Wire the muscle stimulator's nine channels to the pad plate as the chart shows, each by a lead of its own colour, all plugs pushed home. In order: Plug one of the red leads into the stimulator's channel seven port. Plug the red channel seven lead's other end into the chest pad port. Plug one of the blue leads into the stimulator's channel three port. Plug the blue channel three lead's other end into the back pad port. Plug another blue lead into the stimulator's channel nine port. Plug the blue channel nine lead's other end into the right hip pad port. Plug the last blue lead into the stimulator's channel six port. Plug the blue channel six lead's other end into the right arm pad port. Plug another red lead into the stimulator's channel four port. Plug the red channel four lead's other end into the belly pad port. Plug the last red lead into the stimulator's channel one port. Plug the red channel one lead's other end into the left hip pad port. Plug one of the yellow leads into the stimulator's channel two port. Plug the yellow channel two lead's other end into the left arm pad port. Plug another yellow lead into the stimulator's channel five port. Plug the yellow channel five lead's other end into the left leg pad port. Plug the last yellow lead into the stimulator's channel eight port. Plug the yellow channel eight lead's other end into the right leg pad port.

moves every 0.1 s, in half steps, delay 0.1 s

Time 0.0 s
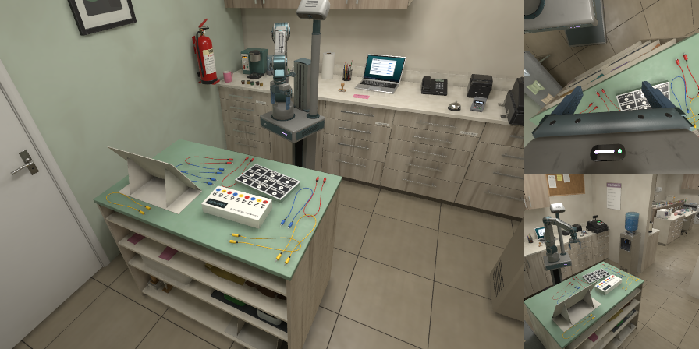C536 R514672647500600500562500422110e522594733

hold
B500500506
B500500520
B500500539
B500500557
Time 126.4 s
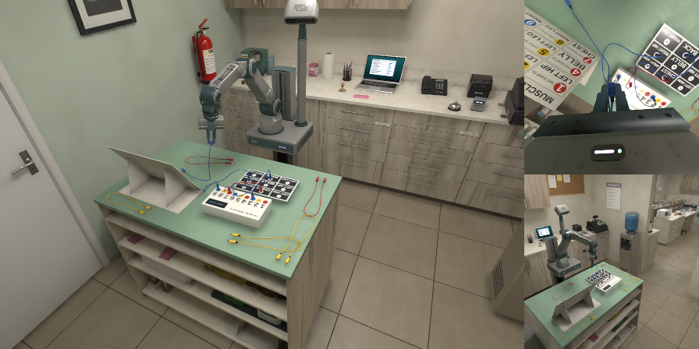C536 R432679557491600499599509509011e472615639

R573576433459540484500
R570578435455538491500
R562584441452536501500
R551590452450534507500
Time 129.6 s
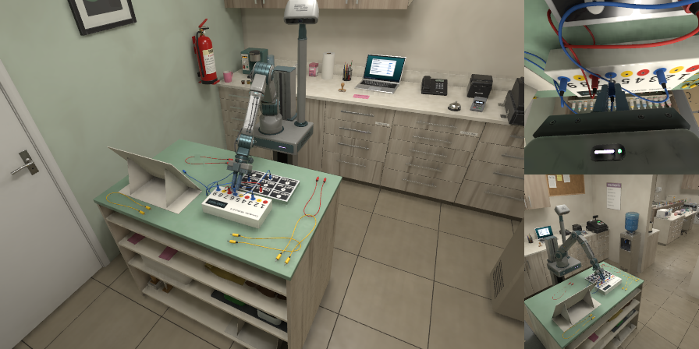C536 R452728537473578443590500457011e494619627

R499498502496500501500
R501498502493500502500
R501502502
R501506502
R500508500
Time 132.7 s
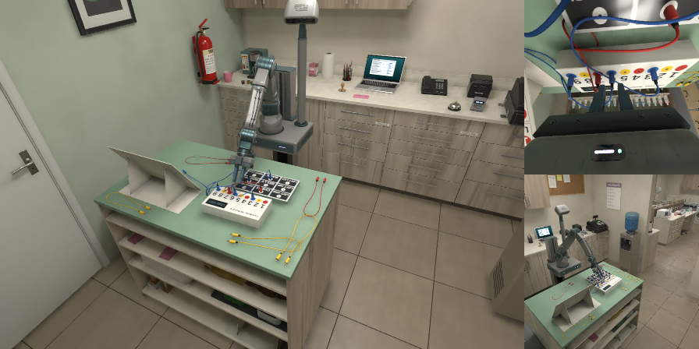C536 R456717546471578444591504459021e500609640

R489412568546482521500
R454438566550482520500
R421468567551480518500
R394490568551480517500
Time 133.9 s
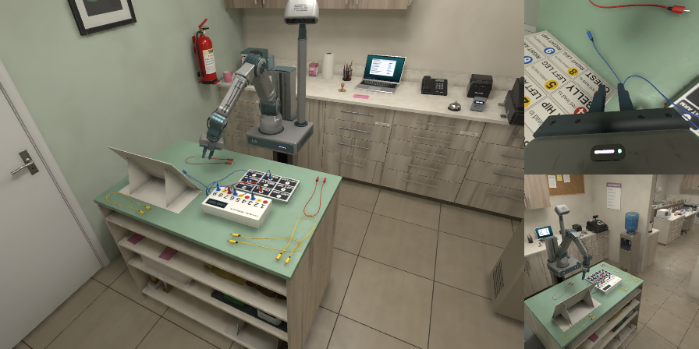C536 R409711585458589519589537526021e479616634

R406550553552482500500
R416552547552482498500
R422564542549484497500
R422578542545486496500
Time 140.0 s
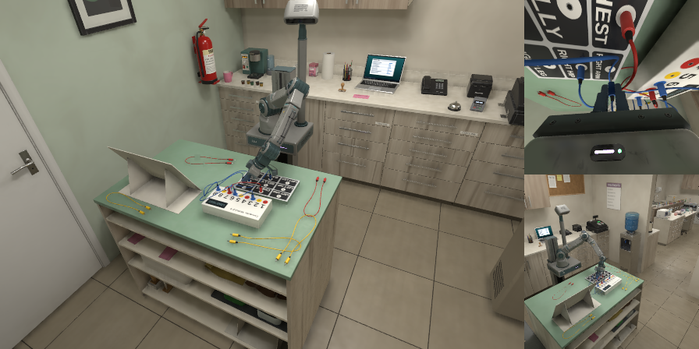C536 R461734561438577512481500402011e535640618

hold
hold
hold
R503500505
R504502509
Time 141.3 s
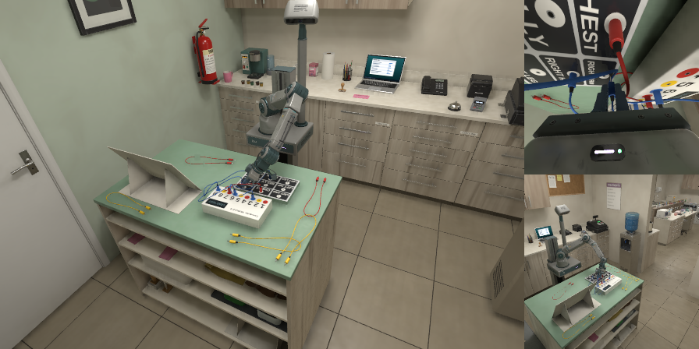C536 R459736557438577512481500402011e533644615

R510494524
R507494519
R504498509
hold
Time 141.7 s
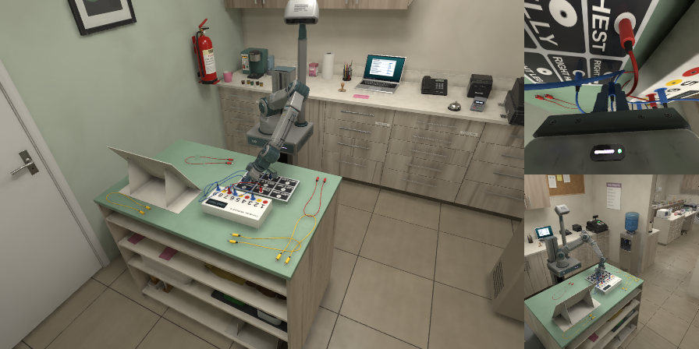C536 R461736561438577512481500402011e535641617

hold
hold
R501500502499500502500
R501502502499500504500
R501506502
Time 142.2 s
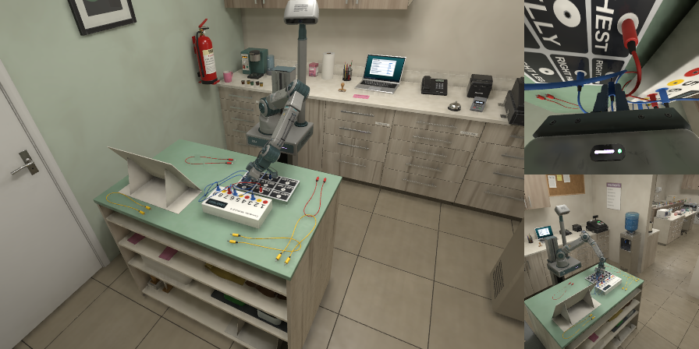C536 R461736561437577512481500402011e536642618

R500510500
R500510500
R500508500
hold
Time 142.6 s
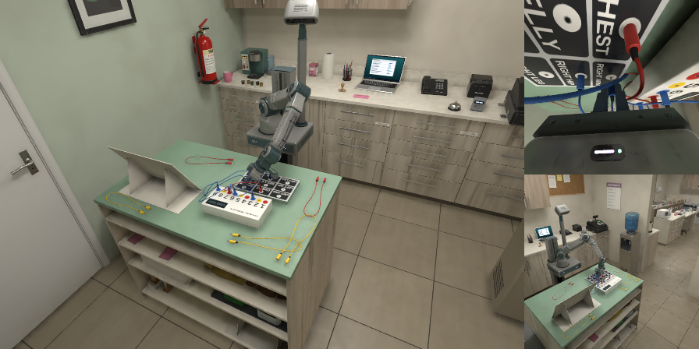C536 R461737561436576512481499402011e537643617

hold
hold
R499516502
R499526502
R499530502
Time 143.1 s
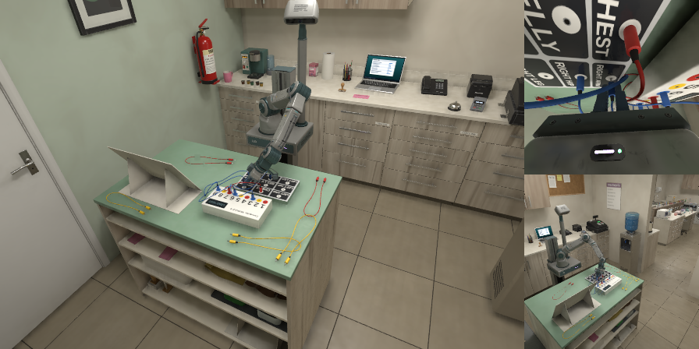C536 R461739561436576511481499402011e537644616

R500526500
R500516500
R502506501
R499502502
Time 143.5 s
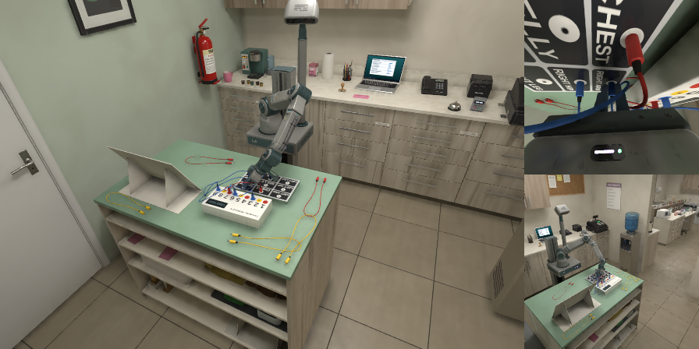C536 R461740561435576512481499402011e537645616

R499496502
hold
hold
R501496502500502500510
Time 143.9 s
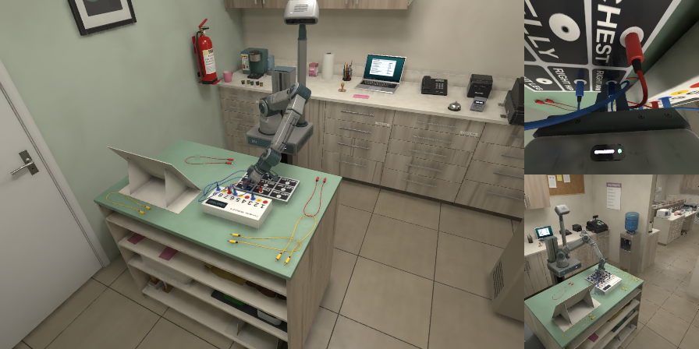C536 R461740561437577512481499402011e537644616

hold
R502496501
hold
R502496499
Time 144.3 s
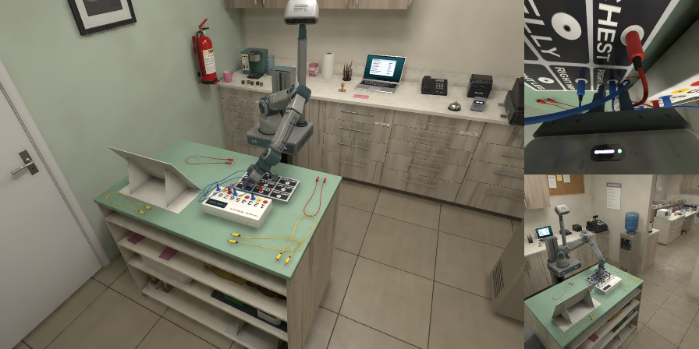C536 R461739561437576512480499402021e537644616

R515474498
R533444495
R550414491498500491500
R558396491497500481500
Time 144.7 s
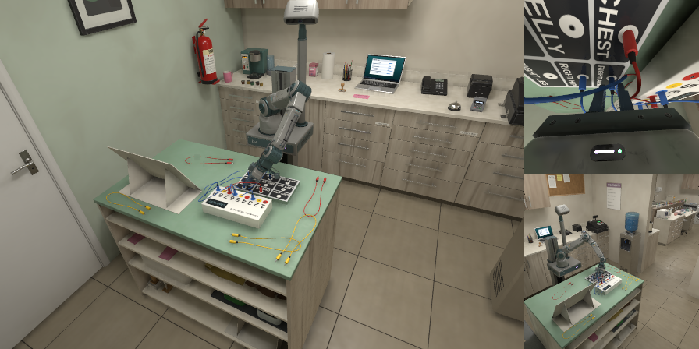C536 R466732560437577512481499402021e538638621

R554384499495500465500
R545388511493502457500
R514414539491502450500
R479446569492502448500
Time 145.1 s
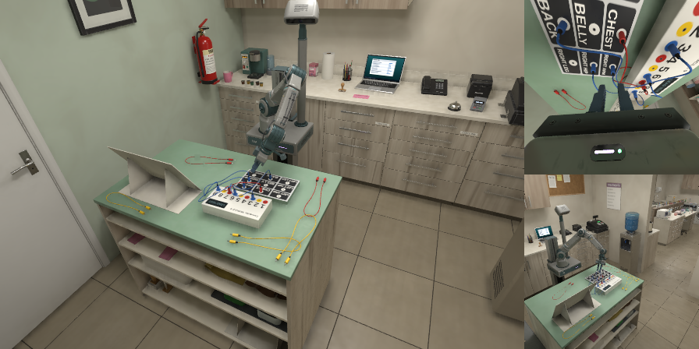C536 R476710561457590508480499402021e526619633

R449474594491502450500
R435490604492502454500
R430498607492502456500
R431502605492502456500
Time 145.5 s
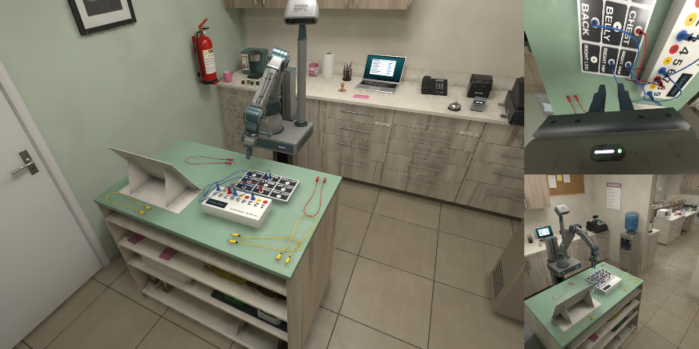C536 R467706579488599502479500402021e507604649

R431506605492502454500
R433514606492502454500
R433524604492502456500
R432534601491502458500
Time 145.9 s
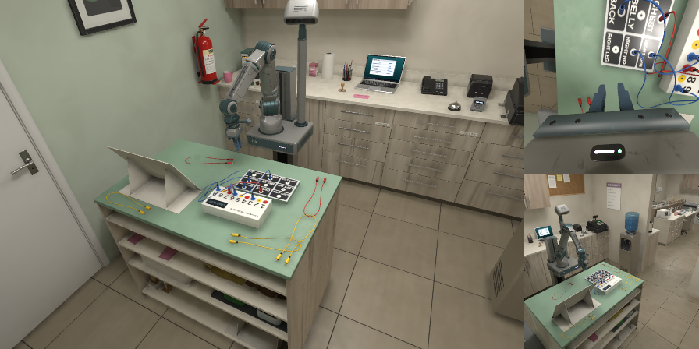C536 R453707601519598495477500403021e492601656

R436546596492502460500
R439556593493500459500
R442568588492500456500e388560440
R444576582490502456500
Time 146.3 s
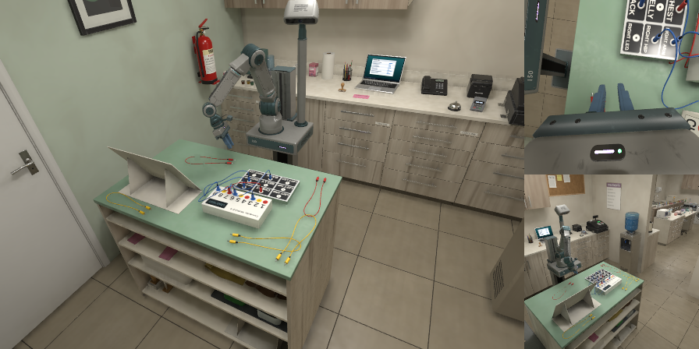C536 R441717620546588489476500403021e473609648

R450586573491502458500
R456588567492500462500
R467578551492500469500
R476560535494502478500
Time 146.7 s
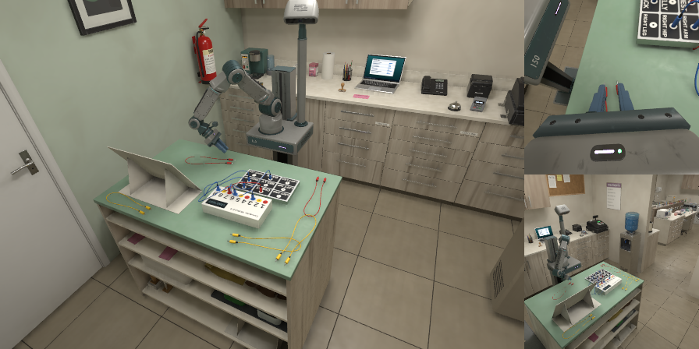C536 R432734635569570483475500403021e447628642

R489534518497502487500
R496514507499500496500
hold
hold
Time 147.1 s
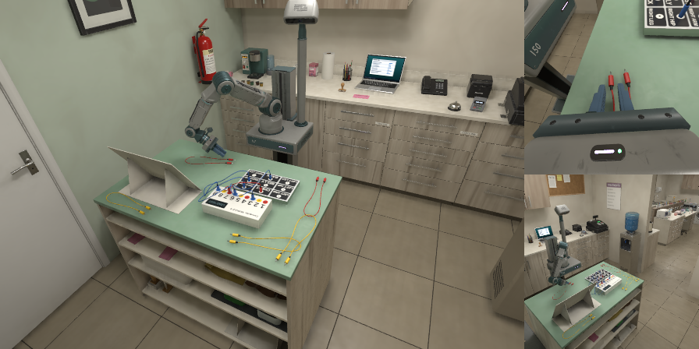C536 R430740638574564480475500403021e441634642

R519508497
R538518492500502500500
R543526489
R533526493
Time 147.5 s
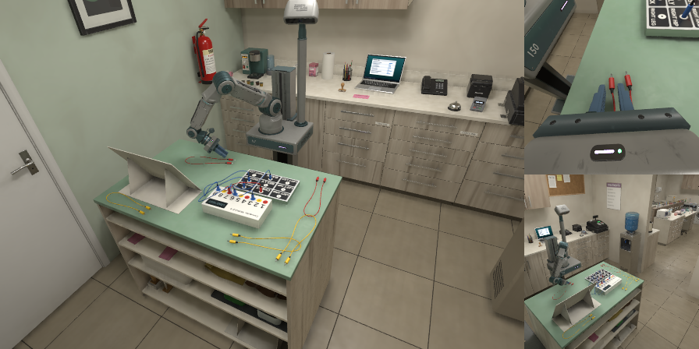C536 R434742637574564480474500403021e442633641

R518528497
R509526498
R502518501
hold
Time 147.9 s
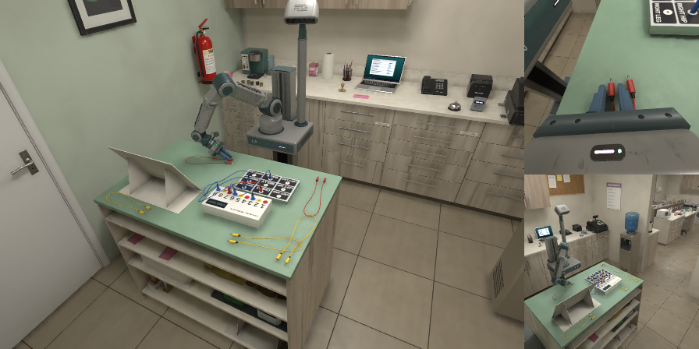C536 R438748636574564480474500403021e441636639

hold
R500502500502500501479
hold
hold
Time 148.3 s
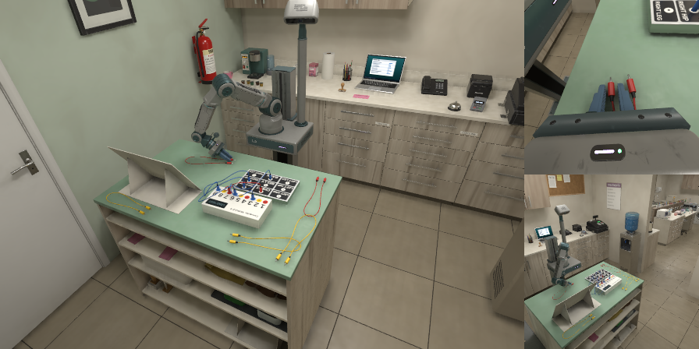C536 R438748636574564480474500403011e441636639

R500502500
hold
hold
R494464500499500502500e519476505
R489424501499498502500
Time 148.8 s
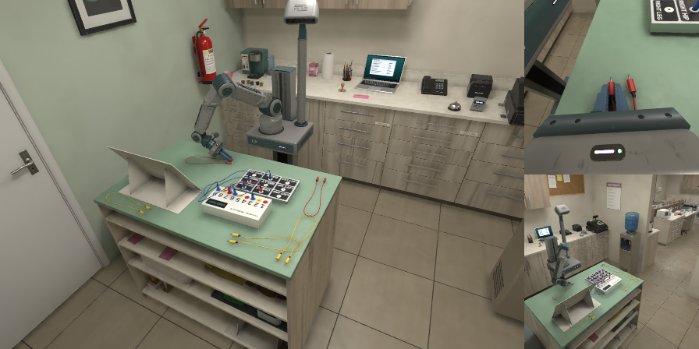C536 R437746636574564480474500403011e442635639

R481396501498486501500
R475392501496470501500
R462388502492454506500
R456382502490448512500
